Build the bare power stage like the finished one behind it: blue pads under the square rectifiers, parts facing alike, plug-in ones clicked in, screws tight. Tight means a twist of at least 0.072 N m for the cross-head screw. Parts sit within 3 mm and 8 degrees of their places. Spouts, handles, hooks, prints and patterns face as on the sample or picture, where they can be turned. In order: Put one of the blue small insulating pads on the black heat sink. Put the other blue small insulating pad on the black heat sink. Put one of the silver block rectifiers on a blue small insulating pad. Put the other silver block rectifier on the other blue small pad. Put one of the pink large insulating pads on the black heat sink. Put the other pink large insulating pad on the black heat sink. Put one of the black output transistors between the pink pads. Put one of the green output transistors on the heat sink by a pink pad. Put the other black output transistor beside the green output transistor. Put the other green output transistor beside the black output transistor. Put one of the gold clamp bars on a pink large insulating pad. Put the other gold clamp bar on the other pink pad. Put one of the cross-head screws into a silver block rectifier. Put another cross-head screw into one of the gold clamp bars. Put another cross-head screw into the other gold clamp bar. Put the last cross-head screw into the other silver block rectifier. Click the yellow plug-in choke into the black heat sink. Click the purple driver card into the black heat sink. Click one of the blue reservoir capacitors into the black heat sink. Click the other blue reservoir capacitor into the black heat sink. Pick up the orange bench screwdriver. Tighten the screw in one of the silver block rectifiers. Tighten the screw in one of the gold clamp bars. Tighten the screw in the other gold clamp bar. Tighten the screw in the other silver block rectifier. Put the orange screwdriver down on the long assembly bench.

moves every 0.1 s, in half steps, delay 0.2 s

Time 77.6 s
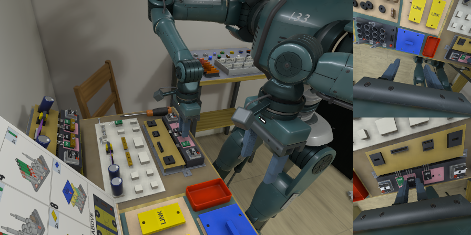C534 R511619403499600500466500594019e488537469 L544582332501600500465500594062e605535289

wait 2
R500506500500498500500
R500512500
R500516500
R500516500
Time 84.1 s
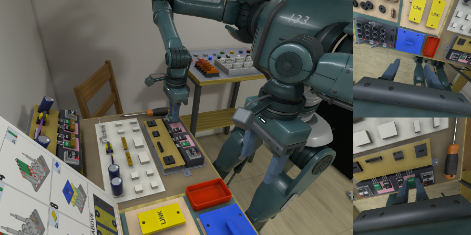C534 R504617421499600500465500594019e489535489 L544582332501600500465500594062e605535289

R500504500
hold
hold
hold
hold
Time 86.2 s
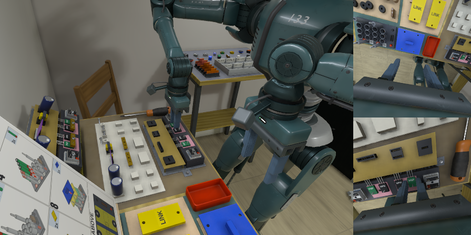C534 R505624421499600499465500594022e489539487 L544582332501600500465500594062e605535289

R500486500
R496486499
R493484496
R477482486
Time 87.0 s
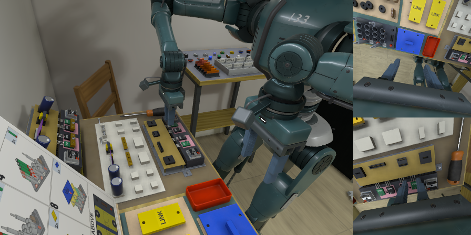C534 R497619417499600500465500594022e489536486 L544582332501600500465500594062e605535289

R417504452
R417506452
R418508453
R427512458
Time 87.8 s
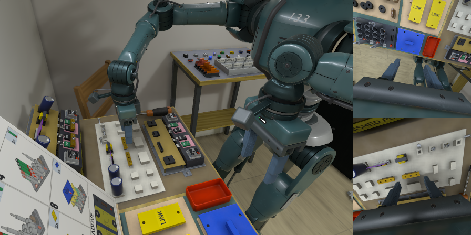C534 R465622399500600500465500594060e488542467 L544582332501600500465500594062e605535289

R500508500
hold
hold
hold
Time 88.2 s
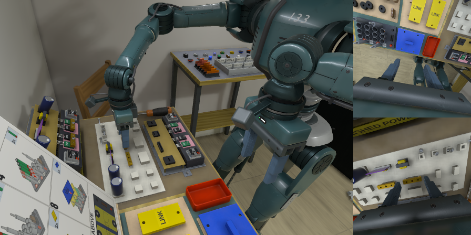C534 R463625398499600500465500594060e489544464 L544582332501600500465500594062e605535289

R500506500500502500500
R500512500
R500516500
R500516500
R500510500
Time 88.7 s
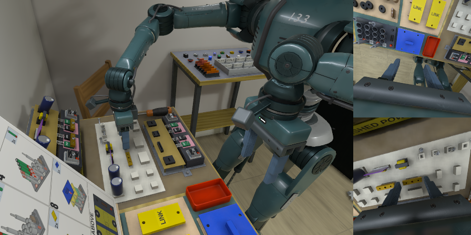C534 R463626398499600500465500594060e489545464 L544582332501600500465500594062e605535289

R500504500
hold
R500500500500500500488
hold
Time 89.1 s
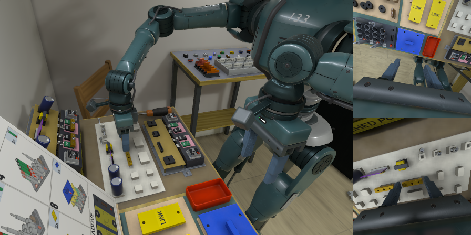C534 R463628398499600500465500594060e489546464 L544582332501600500465500594062e605535289

hold
hold
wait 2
R503490503
R513480506
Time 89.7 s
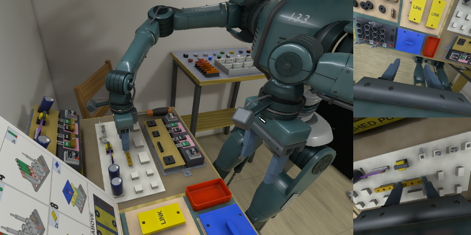C534 R463628398499600500465500594051e489546464 L544582332501600500465500594062e605535289

R533474515
R557472526e494468540
R574472536e495462549
R584476539
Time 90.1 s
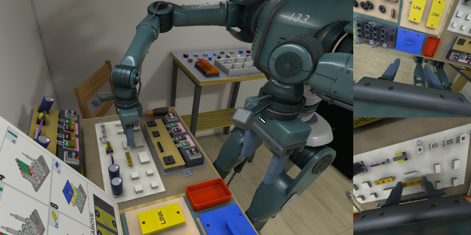C534 R469624401499600500465500594051e488544467 L544583332501600500465500594062e605535289

R588478541
R590480541
R587482542
R584486539
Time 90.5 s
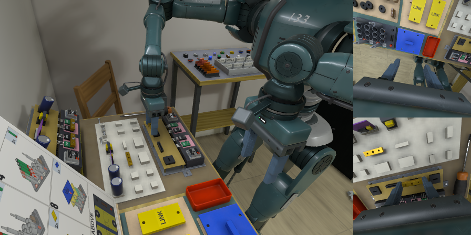C534 R487619409499600499465500594051e488537477 L544582332501600500465500594062e605535289

R571494533
R553502525
R529512514
R511516504
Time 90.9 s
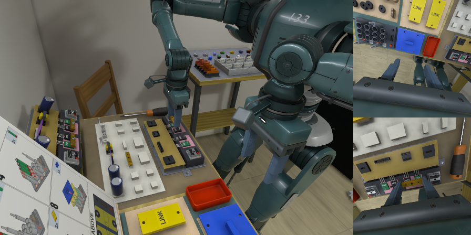C534 R504616416499600499465500594051e488534484 L544582332501600500465500594062e605535289

R502512501
hold
R498500499
hold
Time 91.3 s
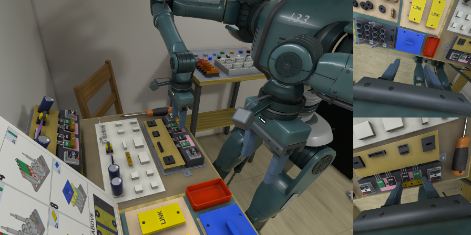C534 R507619418500600499465500594051e488536484 L544582332501600500465500594062e605535289

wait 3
R500506500
R501514498e499498491
R500518500e499500489
R500516500e499506496
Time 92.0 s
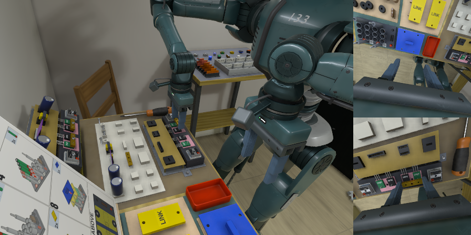C534 R507620417499600499465500594051e488536484 L544582332501600500465500594062e605535289

Re501510498
hold
R500500500
hold
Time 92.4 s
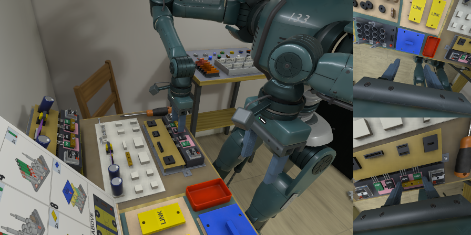C534 R507622417499600500466500594051e488537483 L544583332501600500465500594062e605535289

R500500500500500500510
R500500500500500500505
R500498500
R500490500
R495482494
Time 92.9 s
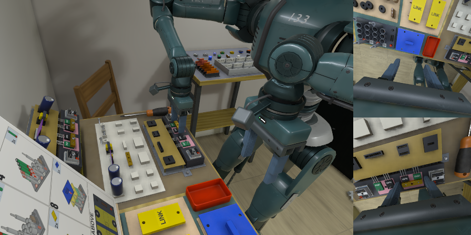C534 R507622417499600499465500594061e488537483 L544582332501600500465500594062e605535289

R478480476
R458482455500500500504
R442492439
R429500427
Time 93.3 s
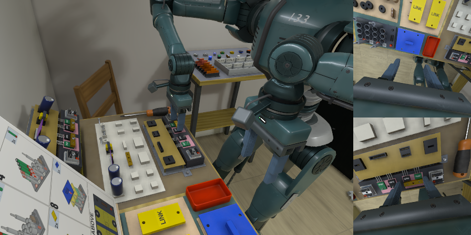C534 R505619415499600499465500594056e488536482 L544582332501600500465500594062e605535289

R426504422
R425506419
R424508421
R427510426
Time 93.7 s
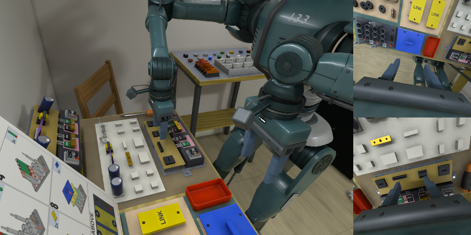C534 R490618400500600500465500594060e488537470 L544582332501600500465500594062e605535289

R437514434
R449518448
R468522469499498502500
R487522488
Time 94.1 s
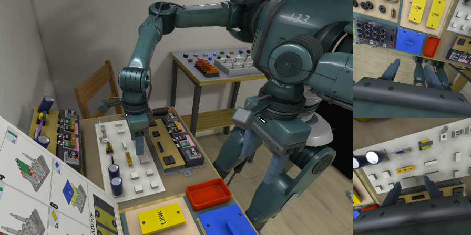C534 R474621385500600500466500594060e490543454 L544582332501600500465500594062e605535289

R497514497
hold
hold
hold
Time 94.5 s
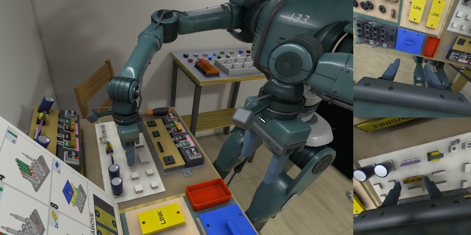C534 R470625380500600500465500594060e493547448 L544582332501600500465500594062e605535289

R497506501
R497514501500502500500
R500518500
R503516499
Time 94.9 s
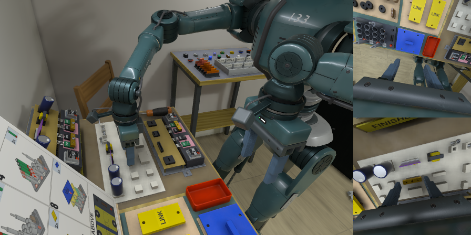C534 R470626381499600500465500594060e493547448 L544582332501600500465500594062e605535289

R502510501
R500504500
hold
hold
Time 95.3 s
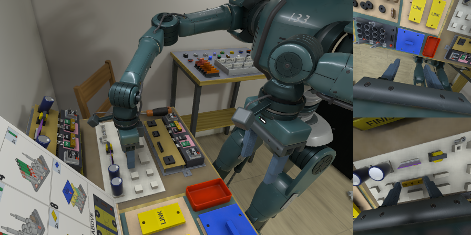C534 R470628381499600500465500594060e493549447 L544582332501600500465500594062e605535289

R500500500500500500488
hold
hold
hold
hold
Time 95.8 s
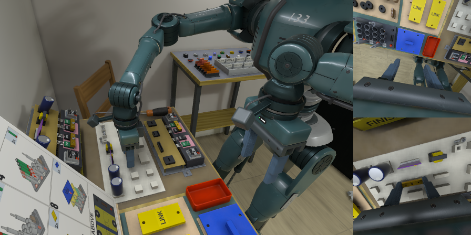C534 R470628381499600500465500594052e493549447 L544582332501600500465500594062e605535289

hold
R504490501
R513480506
R534474517
R557472526e484464537
R573472534
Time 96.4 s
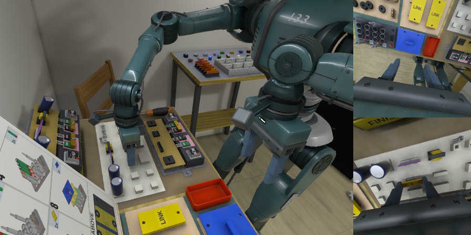C534 R471626381499600500465500594051e492547449 L544582332501600500465500594062e605535289

R584474539
R587478542
R589480543
R590482541
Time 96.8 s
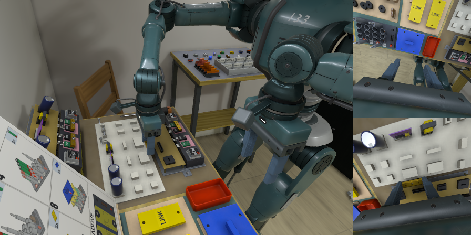C534 R486620388499600499465500594051e489540458 L544582332501600500465500594062e605535289

R585486537
R569494533
R551502525
R529512514
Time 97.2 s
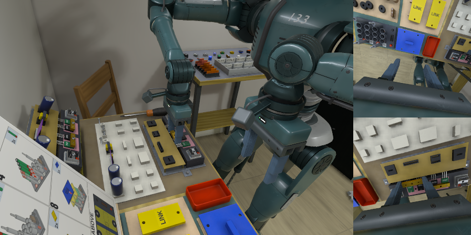C534 R506616396499600499465500594051e488536464 L544582332501600500465500594062e605535289

R511518504
R502512501
hold
hold
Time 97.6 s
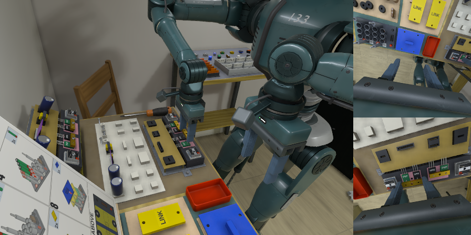C534 R513618400499600500466500594051e488537465 L544582332501600500465500594062e605535289

hold
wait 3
R500504500
R500508500
R500512500
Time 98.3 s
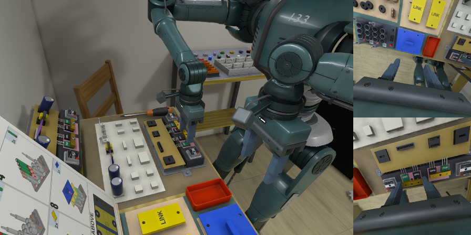C534 R513619400499600500465500594051e488537465 L544582332501600500465500594062e605535289

R500514500
R500512500
R500510500
Re499494496
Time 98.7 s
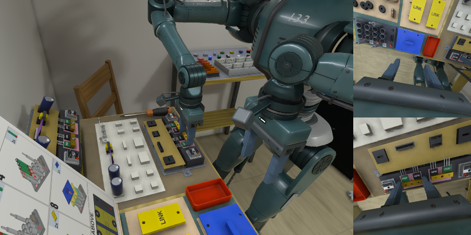C534 R513622400500600500465500594051e488538464 L544582332501600500465500594062e605535289

hold
hold
hold
R500500500500500500510
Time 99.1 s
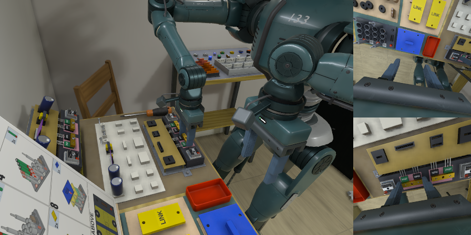C534 R513623400499600500465500594051e488538463 L544582332501600500465500594062e605535289

R500500500499500502505
hold
R501500498500500500500
hold
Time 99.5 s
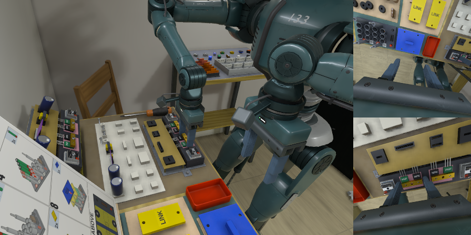C534 R513623400499600499465500594056e488538463 L544582332501600500465500594062e605535289

R498492499
R494482500
R475478500
R449482501
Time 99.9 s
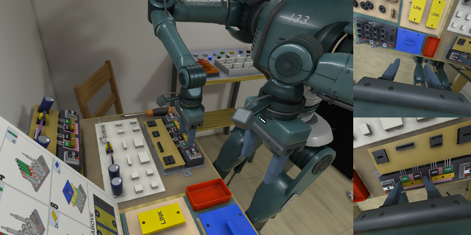C534 R513621400499600499465500594056e488538463 L544582332501600500465500594062e605535289

R422488500
R408494500500500500461
R399500499
R399502499
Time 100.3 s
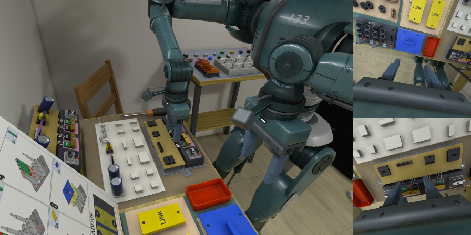C534 R500618400499600499466500594056e488535468 L544582332501600500465500594062e605535289

R398502499
R399504499
R400504498500498500500
R398502499
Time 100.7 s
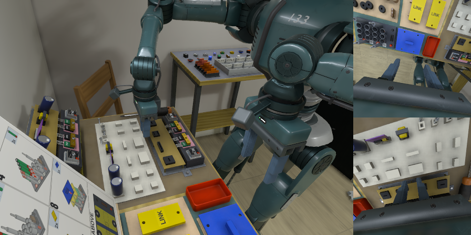C534 R478618400499600500466500594020e488537470 L544582332501600500465500594062e605535289

R399504499
R402508498
R418512499
R435516500
